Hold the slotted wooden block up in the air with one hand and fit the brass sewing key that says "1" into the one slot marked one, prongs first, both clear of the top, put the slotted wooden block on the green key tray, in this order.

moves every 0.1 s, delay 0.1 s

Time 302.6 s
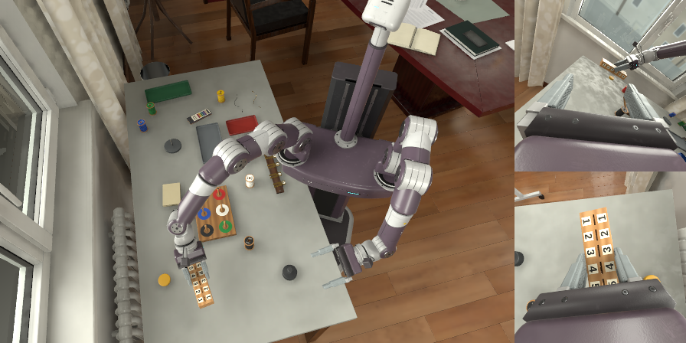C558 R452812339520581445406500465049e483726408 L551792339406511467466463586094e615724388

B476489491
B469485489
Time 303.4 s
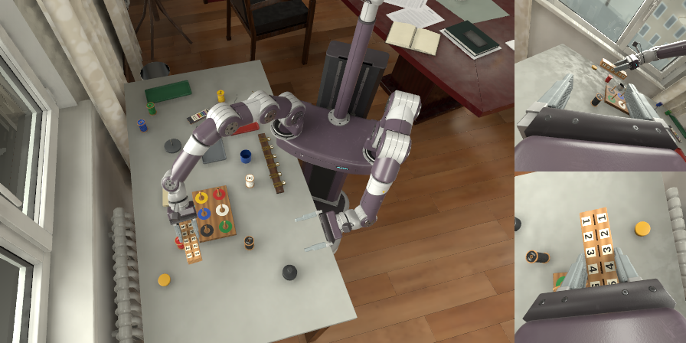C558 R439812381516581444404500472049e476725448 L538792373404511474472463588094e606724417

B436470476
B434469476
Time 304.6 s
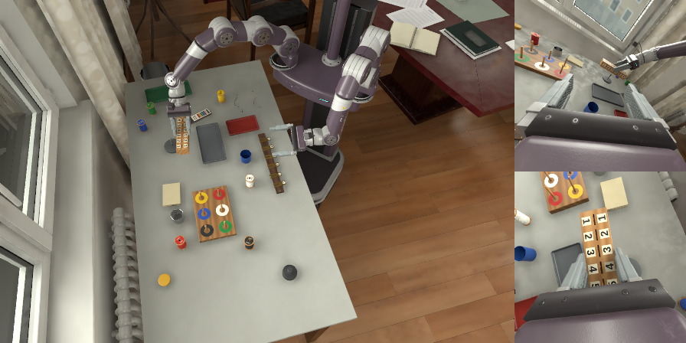C558 R421812500504581442400500492049e470726557 L516792473401511494490463592094e591724501

B460481485
B466484487
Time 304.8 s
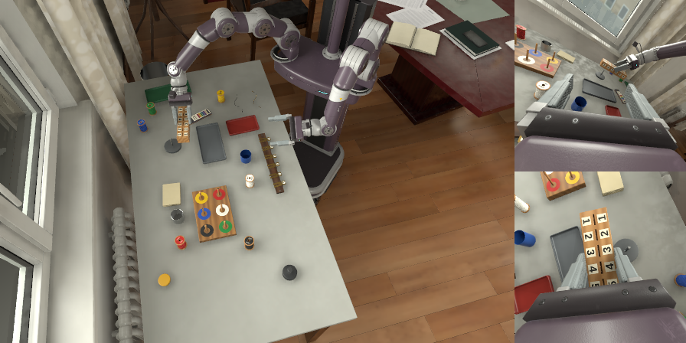C558 R420812514503581441400500495049e471726571 L515791485401511497493463593094e591724512

B473487490
B480491493
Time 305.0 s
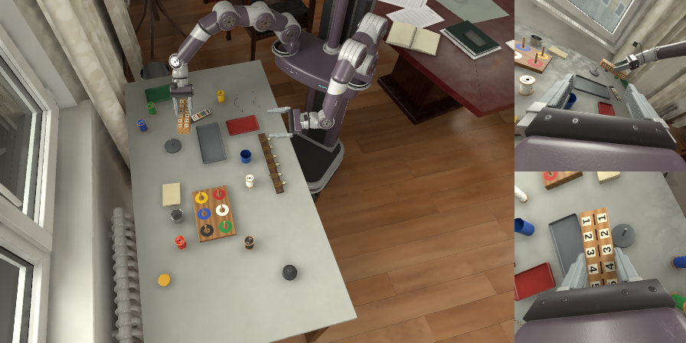C558 R420812526502581441400500497049e472726581 L514791494401511499494463593094e590724520

B488494495
B495497498
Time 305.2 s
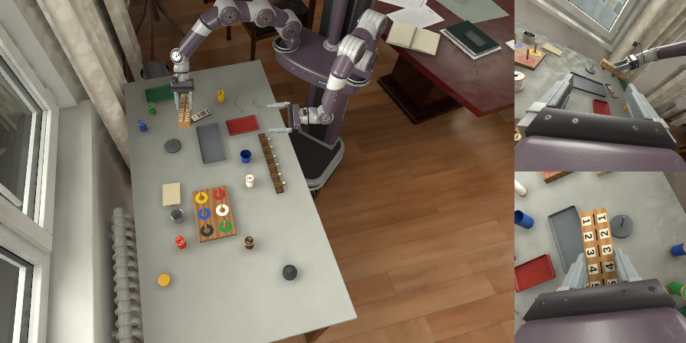C558 R420812532501581441400500498049e473726587 L514791500401511500495463593094e590724525

hold
hold
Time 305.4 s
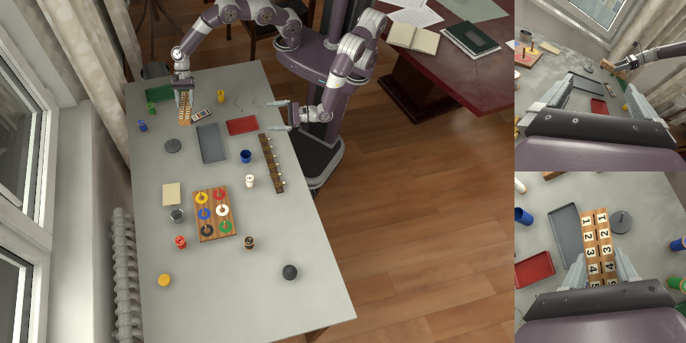C558 R420812535501581441400500498049e473726589 L514791502401511500496463593094e590724526

hold
hold
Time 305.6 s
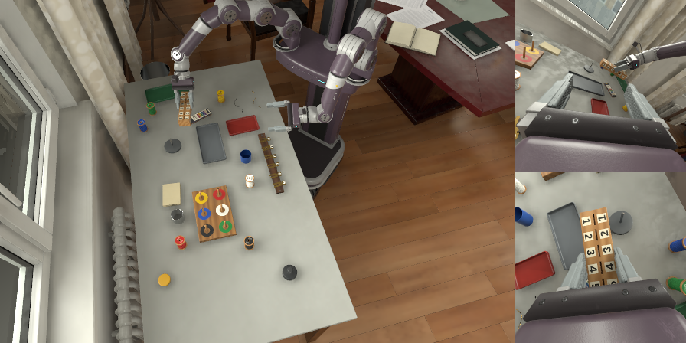C558 R420813534501581442400500498049e473726589 L514792501401512500496463593094e590724526

L503504499499500496460
L504512496498500492460
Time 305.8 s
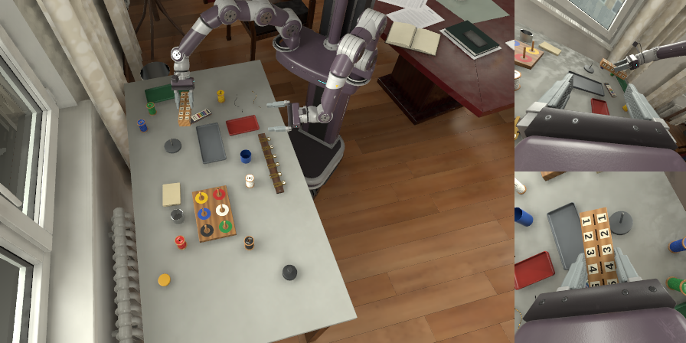C558 R420812534501581442400500498049e473725589 L514792501401511500496463593094e590724526

L505519492496500488464
L506523491496499485500
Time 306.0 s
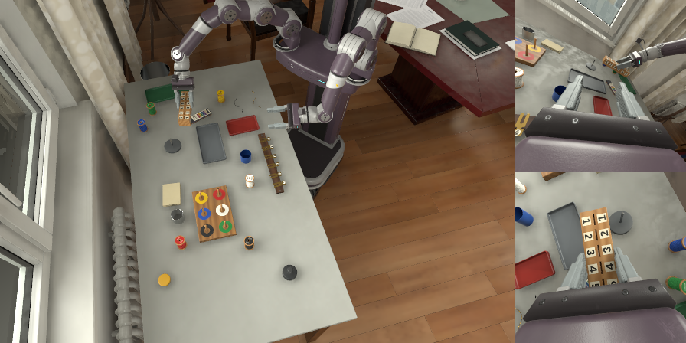C558 R420812534501581441400500498049e473726589 L514794501401517500494464593054e590723526

L508525490495499483500
L511525490495499482500
